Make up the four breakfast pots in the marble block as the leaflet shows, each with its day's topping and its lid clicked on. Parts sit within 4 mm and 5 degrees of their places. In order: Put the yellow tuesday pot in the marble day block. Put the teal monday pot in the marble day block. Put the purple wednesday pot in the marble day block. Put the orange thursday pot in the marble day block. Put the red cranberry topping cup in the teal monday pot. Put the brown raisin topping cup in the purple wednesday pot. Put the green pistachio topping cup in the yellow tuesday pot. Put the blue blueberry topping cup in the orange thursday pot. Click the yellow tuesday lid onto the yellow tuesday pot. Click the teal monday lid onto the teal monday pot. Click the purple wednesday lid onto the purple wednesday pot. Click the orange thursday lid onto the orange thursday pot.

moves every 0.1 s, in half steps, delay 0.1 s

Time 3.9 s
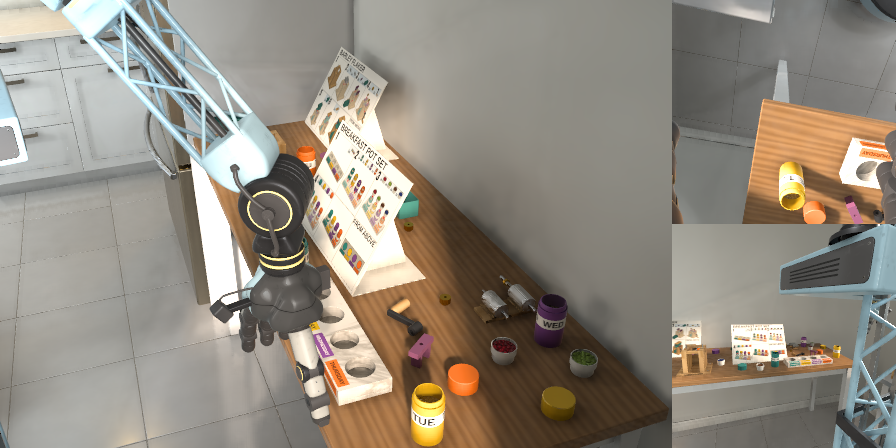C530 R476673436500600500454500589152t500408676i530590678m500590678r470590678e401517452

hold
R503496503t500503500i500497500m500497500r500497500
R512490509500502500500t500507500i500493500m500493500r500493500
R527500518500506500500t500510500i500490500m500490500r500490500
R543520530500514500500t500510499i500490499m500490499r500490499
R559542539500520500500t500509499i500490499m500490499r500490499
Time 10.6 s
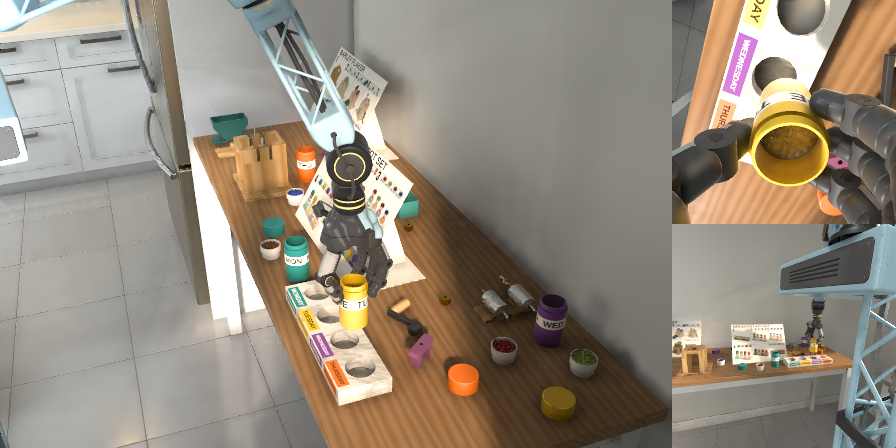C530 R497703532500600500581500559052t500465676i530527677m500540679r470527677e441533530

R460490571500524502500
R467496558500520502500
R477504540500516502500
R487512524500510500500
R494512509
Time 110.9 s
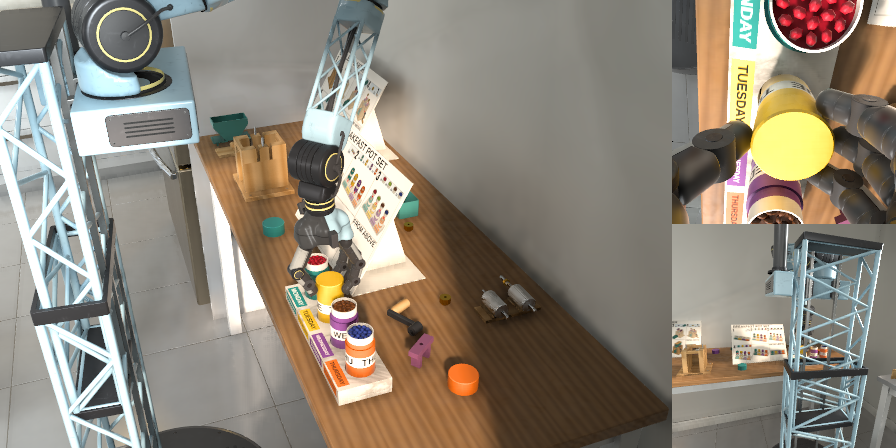C530 R485715551504600501591496541057t500465675i530531677m500545679r470529677e509546603

Rt500487501i500515501m500509500r500517501
Rt500487501i500516501m500509500r500517501
Ri500509501m500504500r500510501
Rt500498500i500501500m500499499r500502500
R500488500t500498500i500501500m500499500r500502500
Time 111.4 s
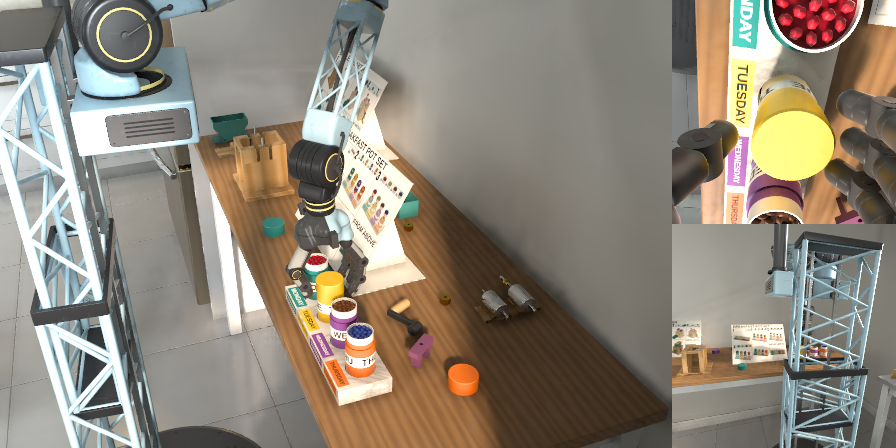C530 R485715551504600501591496541079t500452676i530548678m500554679r470546678e509546603

R500468502m500499500
R494458514i500501500m500499500
R489458532m500498500
R482466559m500497500
R475476585500502502500m500497500e448458562
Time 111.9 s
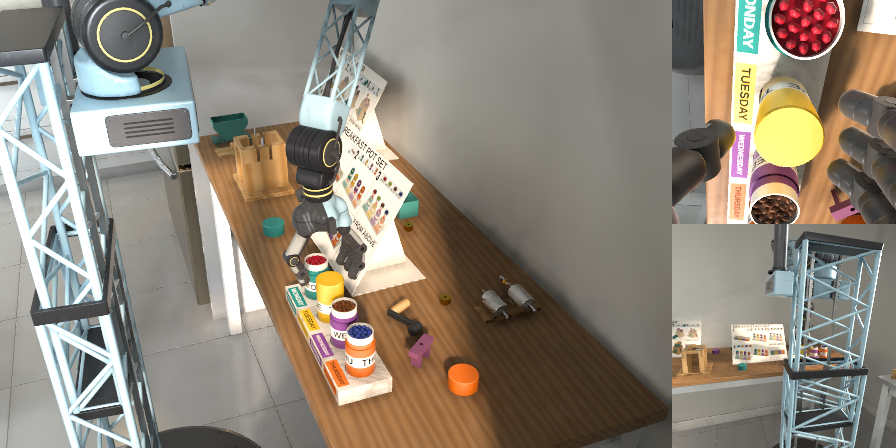C530 R484707554504600501591496541078t500450676i530548678m500552678r470548678e505537604

R471488599m500497500
R467496601500502502500m500497500
R465506601m500498500
R465516599500502502500e441502580
R465524599e443512578
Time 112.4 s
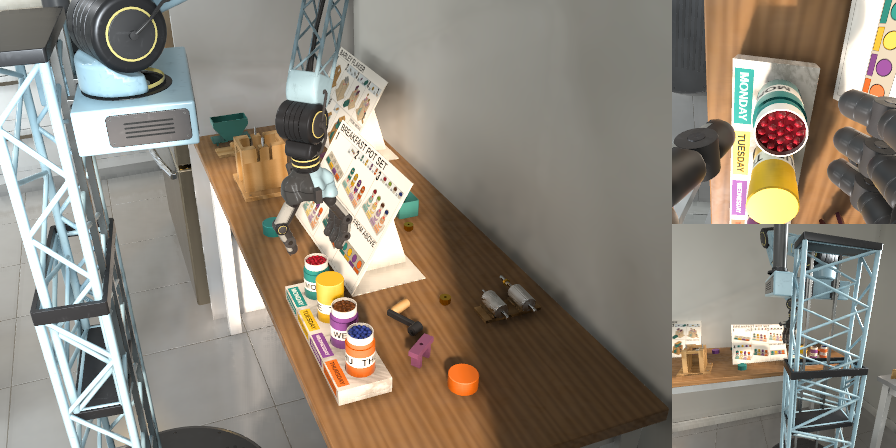C530 R477704579503600501592497539075t500450676i530548678m500549678r470548678e490529622

R463532599
R465536595500502500500
R463538593500502502500
R463538593
R463536593
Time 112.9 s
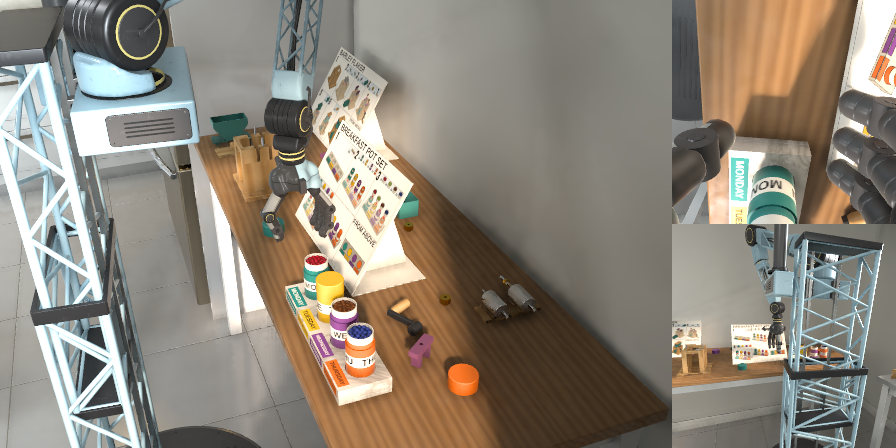C530 R467713605502600500593498538075t500450676i530548678m500548678r470548678e476534641

R461534593500502500500e440524554
R459530595e442518548
R461528597500502502500e445514542
R461524597
R463520593502502502500
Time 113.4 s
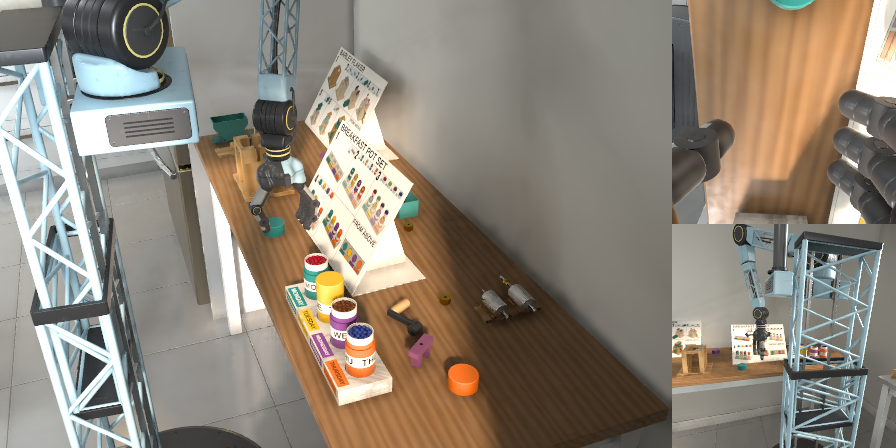C530 R457722631501600499593499536074t500450676i530548678m500548678r470548678e460540655

R463518589
R469520579
R474520565
R481520545500502500500
R489522528
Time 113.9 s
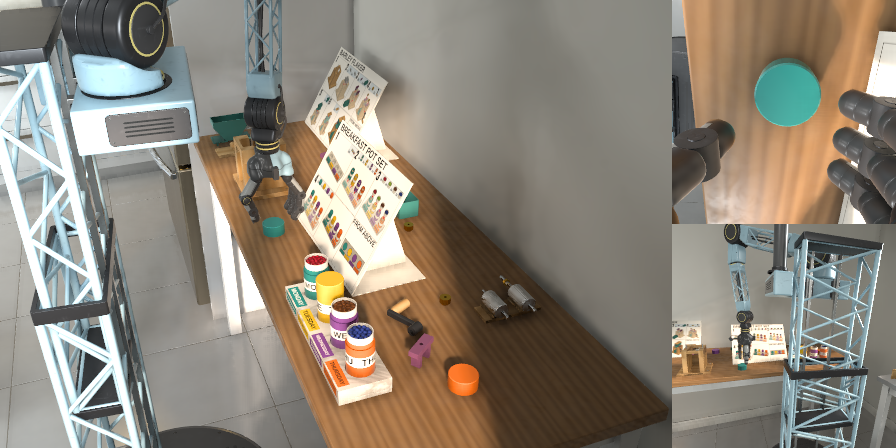C530 R448728653500600500594500535074t500450676i530548678m500548678r470548678e449543662

R496516512
R498508504
hold
hold
hold
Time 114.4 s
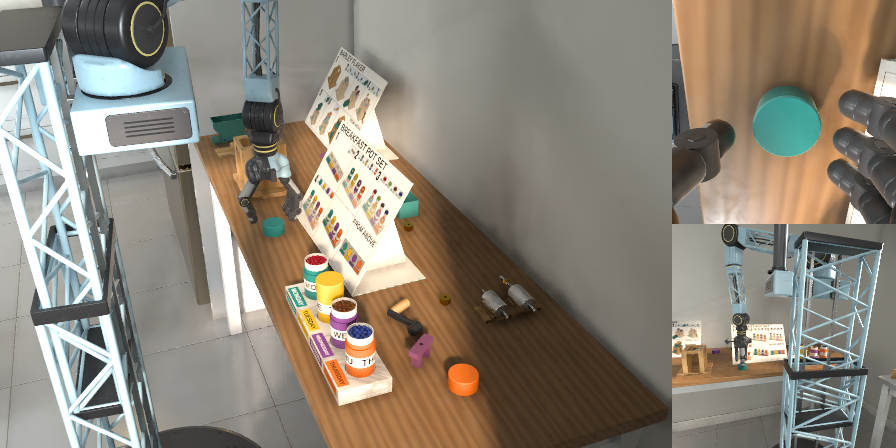C530 R446731657500600500594500534074t500450676i530548678m500548678r470548678e447547664

hold
hold
R500504498
R500508498
R502512496
R502512496
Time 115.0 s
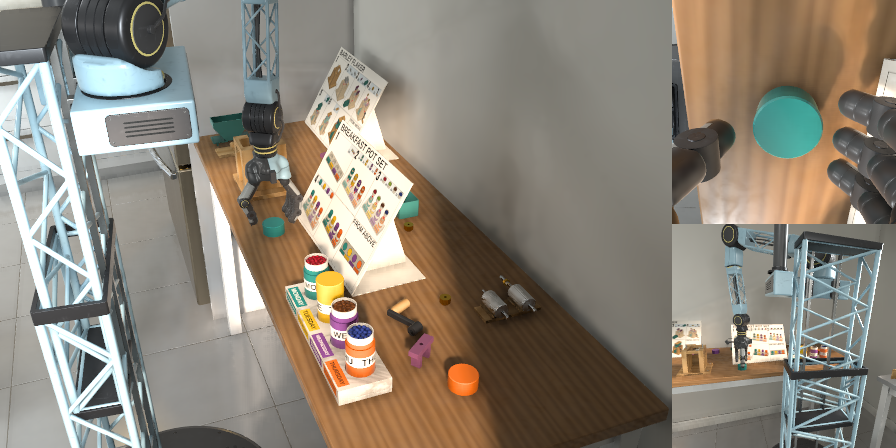C530 R446733657500600500594500534074t500450676i530548678m500548678r470548678e447547664

R500510498
R500510498
R500512498
R500512500
R500510500
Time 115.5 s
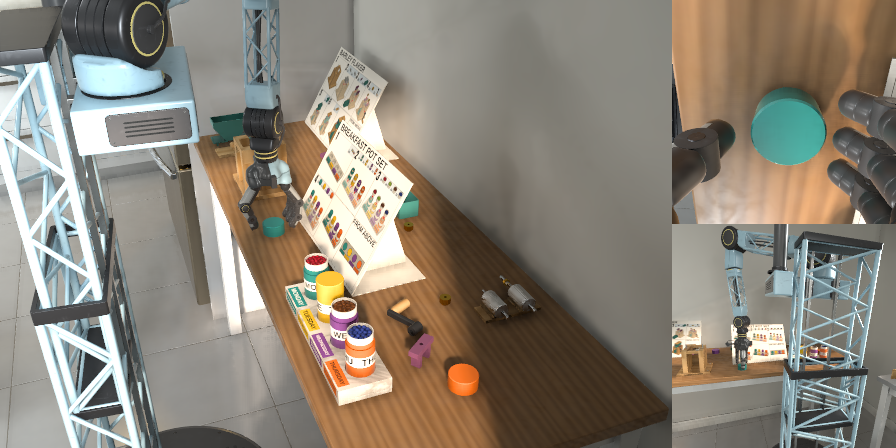C530 R446736656500600500594500534074t500450676i530548678m500548678r470548678e447551665

R500510500t500501500i500499500m500499500r500499500
R500510498t500505500i500495500m500495500r500495500
R500512498t500508500i500492500m500492500r500492500
R500512500t500511500i500489500m500489500r500489500
R500508500t500512500i500489500m500489500r500489500
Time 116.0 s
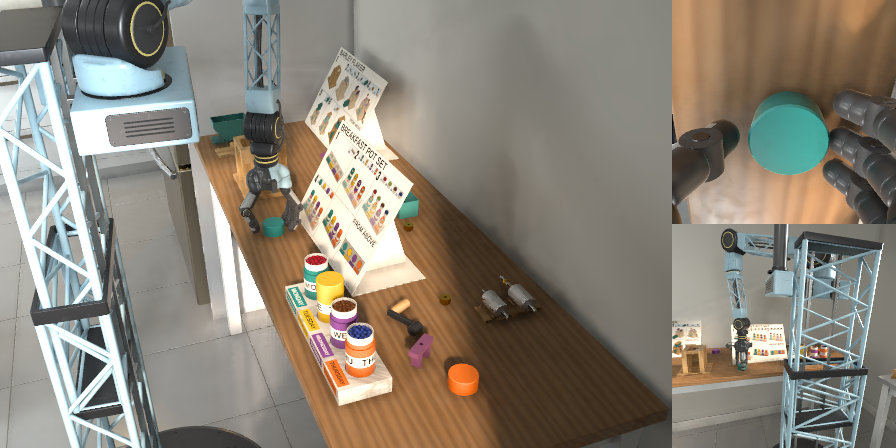C530 R446739656500600500594500534064t500455676i530543678m500543678r470543678e448554666

Rt500503500i500499500m500498500r500499500
Rt500508498i500497499m500496499r500497499
Rt500518495i500493498m500490497r500493498
Rt500526492i500488497m500484496r500488497
R500484500t500523493m500482496
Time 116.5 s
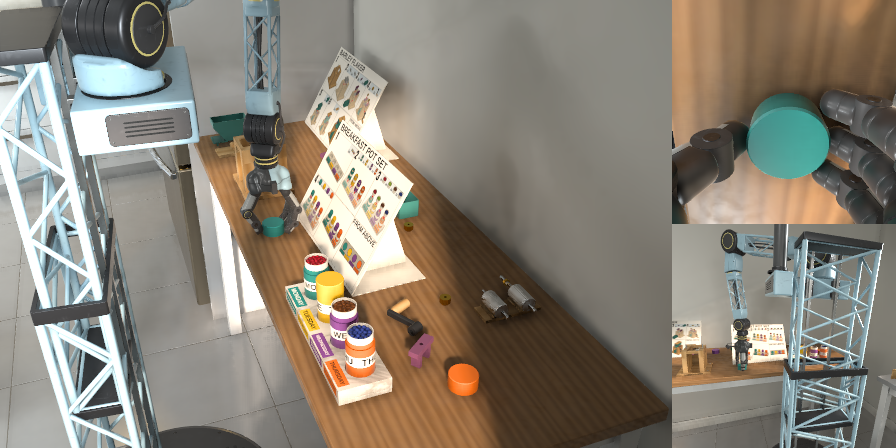C530 R446739656500600500594500534054t500464675i530532677m500542678r470533677e448555666

R500464498t500523493i500489498m500474495r500491499
R506450486m500472494
R513444468t500523493i500489498
R522444445
R531448423e545456460
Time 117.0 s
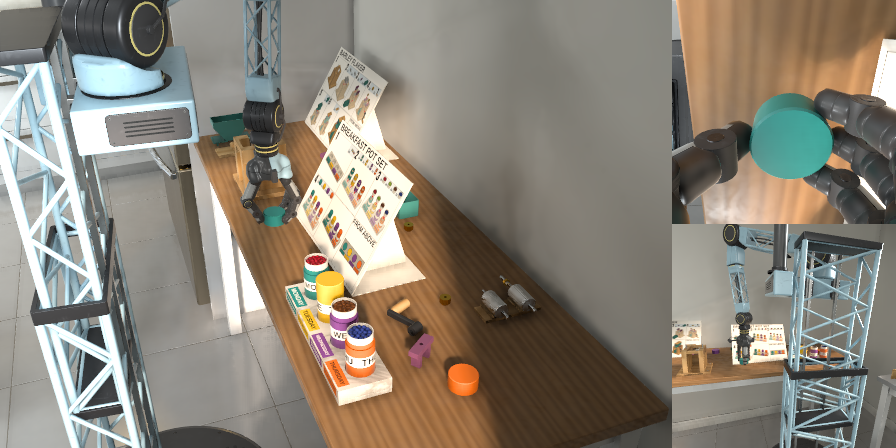C530 R448728652500600500594499534053t500466675i530530677m500542678r470526676e449545663

R535454409500500502500e551460458
R537458405e555466456
R537462405500500500500e558472452
R539466403e560474450
R539466401e558478448
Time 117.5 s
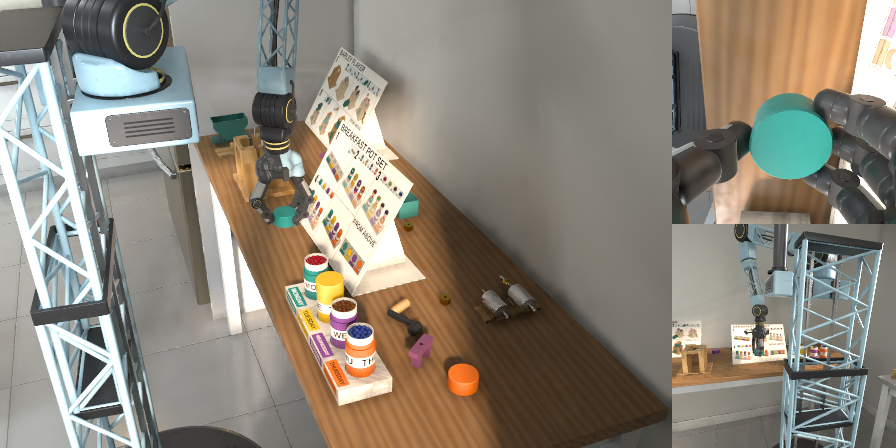C530 R458717627500600501594500534053t500466675i530530677m500542678r470526676e462535651

R539466401e558478444
R539466401e558476440
R537464401
R537460403
R539458405
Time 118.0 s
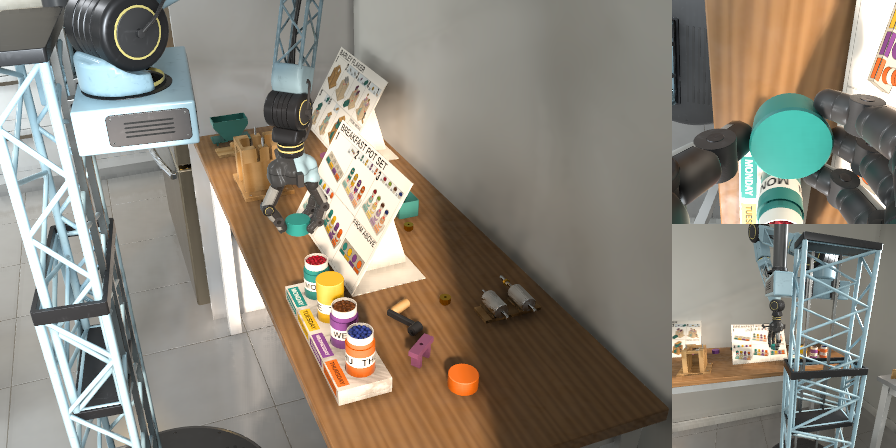C530 R468707601500600501594500534053t500466675i530530677m500542678r470526676e478528635

R535458409
R533458413e535460421
R529466423
R526476435
R520490451
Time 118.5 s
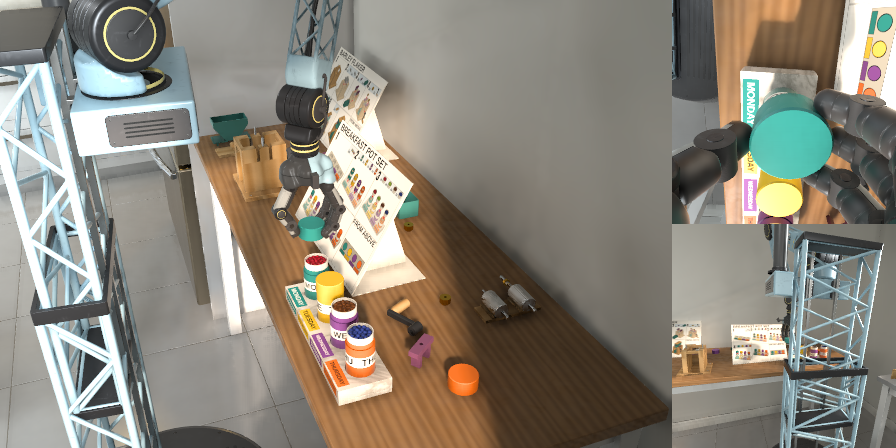C530 R477697578500600501594500535053t500466675i530530677m500542678r470526676e490518614

R513504470
R506508486
R502504496
hold
hold
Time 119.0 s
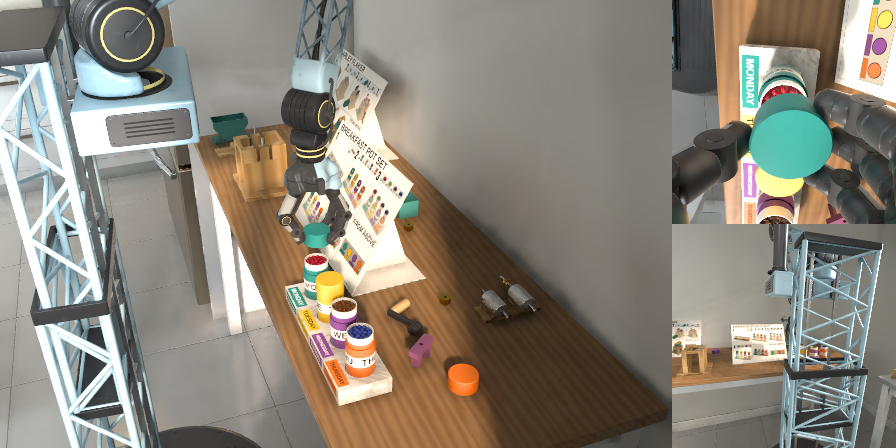C530 R479697572500600501594500534053t500466675i530530677m500542678r470526676e494518606

R494508498500502496500
R490516496500502492500
R492524498500500494500
R498528500
R502534498
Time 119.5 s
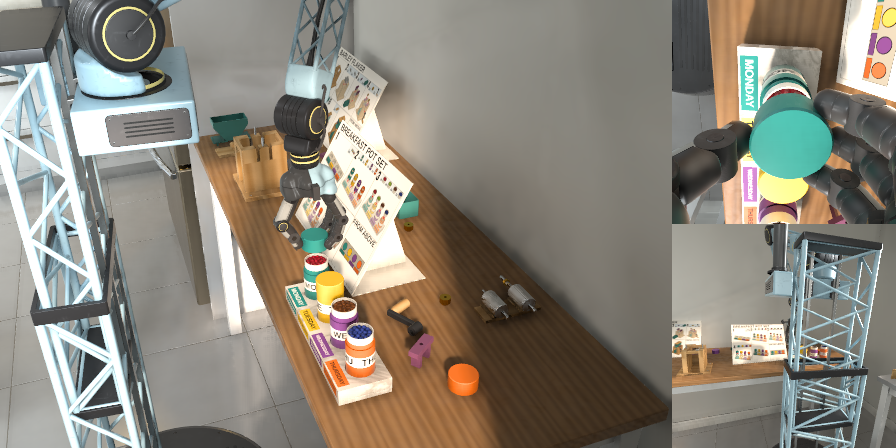C530 R478701572503600500594497534053t500466675i530530677m500542678r470526676e494524613

R500534498
R498530500
R500522500e505530516
R500514498
R500510500
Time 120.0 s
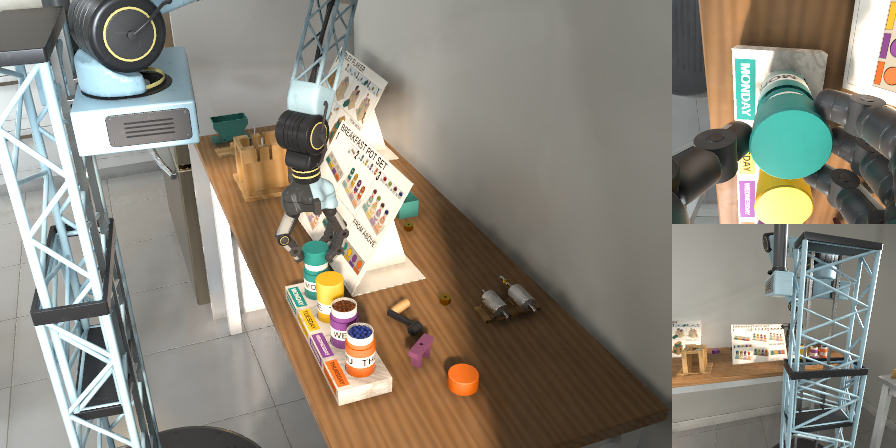C530 R478708572503600500594497534053t500466675i530530677m500542678r470526676e497534616

R500506502
hold
hold
R500500498
R500504498
R500510500
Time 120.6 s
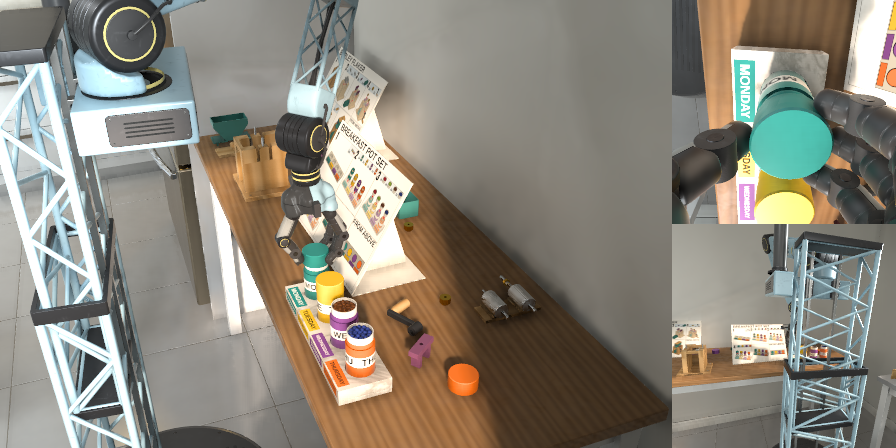C530 R478709572503600500594497534053t500466675i530530677m500542678r470526676e497536617

R500512500
R500512500
R500510500
R500510500
R500510500t500523493i500490497r500495498
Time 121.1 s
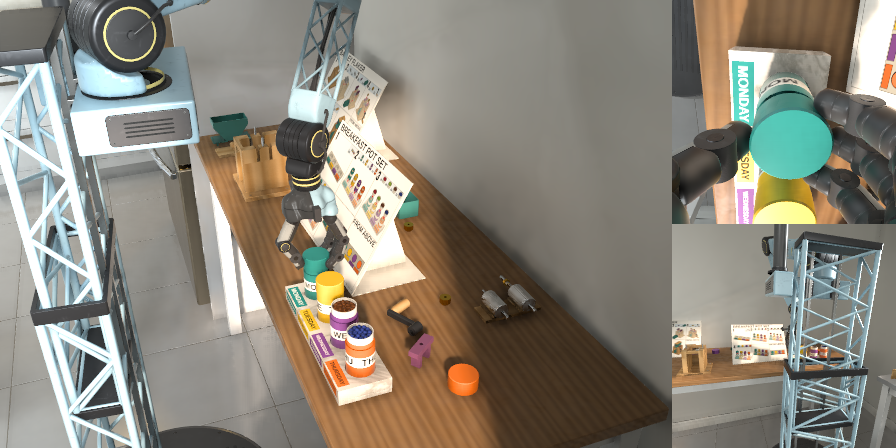C530 R478712572503600500594497534053t500466675i530530677m500542678r470526676e498540618

R500512500
R498512498
R500510498
R500514500
R500518500
